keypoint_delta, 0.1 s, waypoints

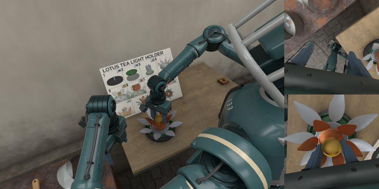R 12 628 555, 0 100 0, -81 0 58, 44. L -145 518 331, 0 100 -2, 44 2 90, 84. Base. Camera 1571, -7 64 76, 99 11 0

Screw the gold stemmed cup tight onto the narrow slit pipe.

R500501499511500503489500498 L502500500497500501496500502 B500501500
